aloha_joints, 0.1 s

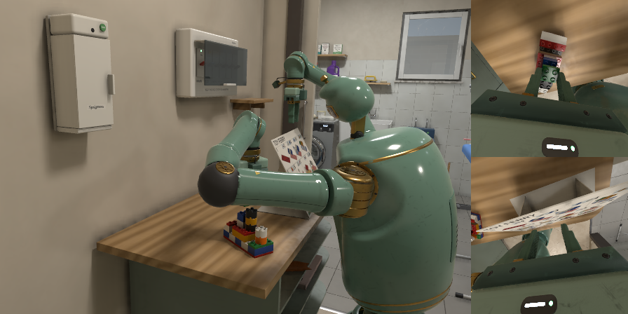R joints 167 48 -107 97 -107 148 -9, 432 -266 1143, -1 0 -100, 1 -100 0, 45. L joints 116 49 -71 129 -120 134 3, 415 191 950, 1 0 -100, -51 -86 0, 31. Torso joints 156. Base. Camera 4 1096 1276, 43 -88 -20, -89 -45 2
[2.019, 0.863, -1.239, 2.251, -2.097, 2.331, 0.056, 0.28, 2.918, 0.841, -1.874, 1.699, -1.874, 2.584, -0.152, 0.41, 0.156, 0.000, 0.000, 0.000]

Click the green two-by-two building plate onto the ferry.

[2.014, 0.865, -1.242, 2.241, -2.095, 2.327, 0.048, 0.00, 2.917, 0.841, -1.874, 1.698, -1.874, 2.584, -0.152, 0.41, 0.156, 0.000, 0.000, 0.000]
